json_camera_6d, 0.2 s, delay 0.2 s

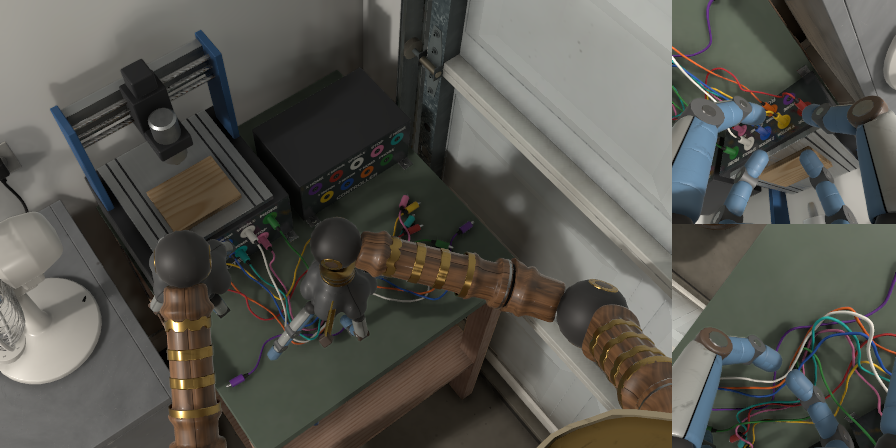R 8 170 1521, 3 50 87, -56 -71 43, 14, tips 0 -17 163, 146 0 158, 0 17 163, -146 0 157. L -246 97 1420, -11 17 98, -75 63 -19, 62, tips 0 41 179, 40 0 179, 0 -40 179, -40 0 179. Base. Camera 2301, -3 -50 -87
{"right": {"position": [0.008, 0.170, 1.521], "rotation": [-0.827, 0.500, -0.258, -0.562, -0.709, 0.426], "gripper": 0.014, "thumb": [0.000, -0.017, 0.163], "index": [0.146, 0.000, 0.158], "middle": [0.000, 0.017, 0.163], "ring": [-0.146, 0.000, 0.157]}, "left": {"position": [-0.246, 0.097, 1.420], "rotation": [0.653, 0.755, -0.056, -0.749, 0.634, -0.193], "gripper": 0.062, "thumb": [0.000, 0.041, 0.179], "index": [0.040, 0.000, 0.179], "middle": [0.000, -0.040, 0.179], "ring": [-0.040, 0.000, 0.179]}, "base": [0.000, 0.000, 0.000]}

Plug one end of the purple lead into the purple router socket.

{"right": {"position": [0.005, 0.192, 1.553], "rotation": [-0.881, 0.422, -0.212, -0.472, -0.756, 0.454], "gripper": 0.014, "thumb": [0.000, -0.017, 0.163], "index": [0.146, 0.000, 0.157], "middle": [0.000, 0.017, 0.163], "ring": [-0.146, 0.000, 0.157]}, "left": {"position": [-0.247, 0.097, 1.420], "rotation": [0.653, 0.755, -0.056, -0.749, 0.634, -0.193], "gripper": 0.062, "thumb": [0.000, 0.040, 0.179], "index": [0.041, 0.000, 0.179], "middle": [0.000, -0.041, 0.179], "ring": [-0.040, 0.000, 0.179]}, "base": [0.000, 0.000, 0.000]}
